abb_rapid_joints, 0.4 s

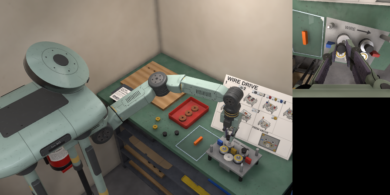R joints 5 108 92 68 72 96 -90, 692 -400 140, -1 1 -100, 28 -96 -1, 22. Torso joints 615. Camera -168 -1031 1335, 42 62 -66, 77 -63 -10
MoveAbsJ [5.3,107.9,91.5,68.2,72.3,95.6,-90.1], vmax, fine, tool0;
g_MoveTo 22.4;
Set_torso [615.2];

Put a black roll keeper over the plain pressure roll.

MoveAbsJ [6.0,107.1,92.2,67.6,73.2,94.5,-90.0], vmax, fine, tool0;
g_MoveTo 14.2;
